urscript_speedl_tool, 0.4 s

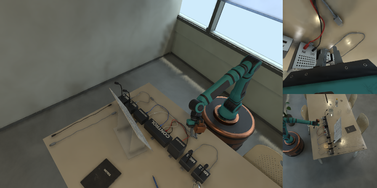R 454 1087 688, 5 86 -50, 99 1 12, 22. Base. Camera 1929, 5 71 71, 100 -7 0

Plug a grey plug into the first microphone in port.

speedl(in_tool([0.109, 0.049, -0.031, -0.48, -0.01, -0.82]), a=5)
rq_move(205)
set_base([0.000, 0.000, 0.000])
